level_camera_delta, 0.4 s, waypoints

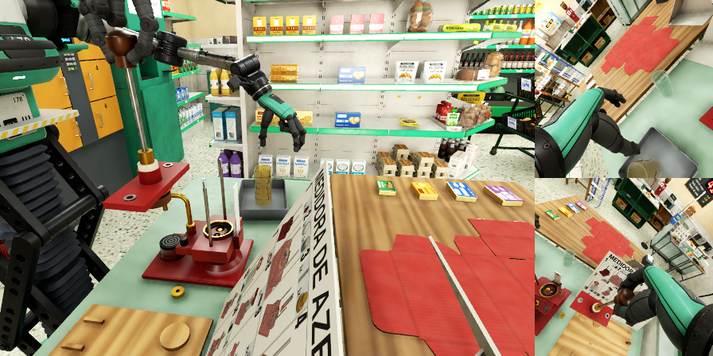R -178 8 402, 0 100 0, 99 0 -16, 19, tips 16 28 124, 23 62 125, 6 63 125, -10 43 56, -22 42 51. L 31 254 780, 0 100 0, -92 0 39, 85, tips 14 3 124, 24 -97 125, 6 -96 125, -10 -40 66, -22 -40 59. Camera 1255, -1 41 91, 100 1 0

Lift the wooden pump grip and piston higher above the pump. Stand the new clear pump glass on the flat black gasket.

R499498500500500500485t499510497i499494498m500493497r500500500l501499500 L560442373499495500501t500500500i500500500r500500499l501500499
